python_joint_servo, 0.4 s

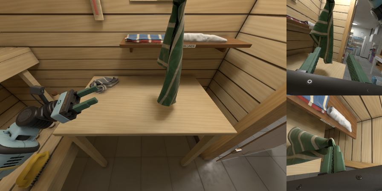R joints 163 -4 -100 49 -108 109 0, 621 -100 1296, 57 -59 -58, 28 -52 81, 2. L joints 44 50 -11 120 143 -38 107, 474 178 1034, 30 -92 26, -95 -31 -1, 59. Torso joints 354. Base. Head 0 42. Camera 216 0 1262, 74 0 -67, 0 -100 0
right.servo_j([2.842, -0.066, -1.749, 0.853, -1.878, 1.910, 0.004])
right.gripper.move(0.002)
left.servo_j([0.771, 0.866, -0.199, 2.091, 2.487, -0.672, 1.871])
left.gripper.move(0.059)
torso.move(0.354)
base.move(0.000, 0.000, 0.000)
head.move(-0.002, 0.732)

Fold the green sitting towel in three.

right.servo_j([2.846, -0.066, -1.769, 0.836, -1.861, 1.895, -0.308])
right.gripper.move(0.001)
head.move(-0.004, 0.732)
